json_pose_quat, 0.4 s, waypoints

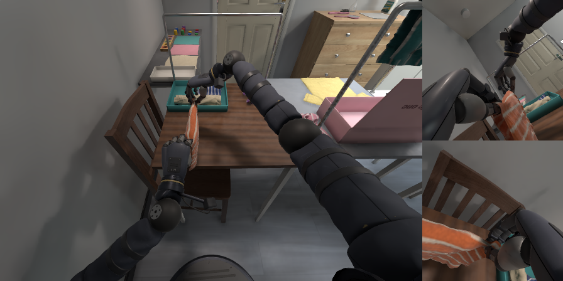R 700 21 950, 7 20 -98, 33 92 21, 0, tips 16 43 122, 21 57 125, 4 57 124, -13 59 121, -28 56 109. L 480 43 945, 87 -13 -47, -47 7 -88, 0, tips 15 -44 125, 22 -54 127, 4 -51 127, -13 -47 122, -27 -49 110. Base. Head -4 48. Camera 129 -5 1347, 67 -5 -74, -7 -100 0
{"right": {"position": [0.700, 0.021, 0.950], "rotation": [0.018, 0.172, 0.980, 0.103], "gripper": 0.000, "thumb": [0.016, 0.043, 0.122], "index": [0.021, 0.057, 0.125], "middle": [0.004, 0.057, 0.124], "ring": [-0.013, 0.059, 0.121], "little": [-0.028, 0.056, 0.109]}, "left": {"position": [0.480, 0.043, 0.945], "rotation": [0.336, -0.560, 0.650, -0.388], "gripper": 0.000, "thumb": [0.015, -0.044, 0.125], "index": [0.022, -0.054, 0.127], "middle": [0.004, -0.051, 0.127], "ring": [-0.013, -0.047, 0.122], "little": [-0.027, -0.049, 0.110]}, "base": [0.000, 0.000, 0.000], "head": [-0.071, 0.838]}

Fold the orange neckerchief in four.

{"right": {"position": [0.701, 0.008, 0.930], "rotation": [0.023, 0.186, 0.976, 0.111], "thumb": [0.016, 0.049, 0.120], "index": [0.021, 0.052, 0.123], "middle": [0.004, 0.058, 0.124], "ring": [-0.012, 0.059, 0.121], "little": [-0.028, 0.055, 0.109]}, "left": {"position": [0.478, 0.028, 0.926], "rotation": [0.362, -0.543, 0.666, -0.362], "thumb": [0.016, -0.063, 0.118], "index": [0.021, -0.043, 0.122], "middle": [0.005, -0.044, 0.124], "little": [-0.027, -0.050, 0.110]}}
